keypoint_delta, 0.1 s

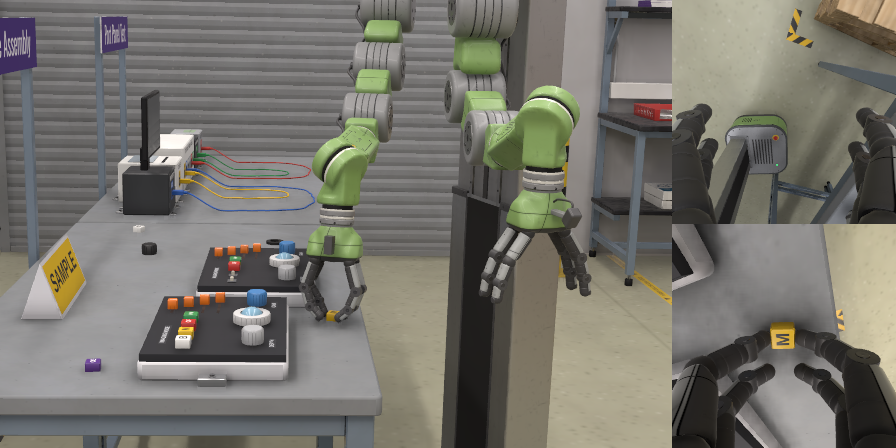R 3 499 1657, -3 99 -14, 97 0 -25, 20, tips 18 -19 146, 18 18 147, -18 17 146, -18 -17 147. L 305 391 1442, 0 100 0, -94 0 -34, 126, tips 18 74 147, 18 -74 147, -18 -74 147, -18 74 147. Base. Camera 518, 0 20 98, 100 -2 0

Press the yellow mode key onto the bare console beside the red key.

R500500500504500499496500501t500499500i500500499m500495500r500505500 L500500500 B500500500
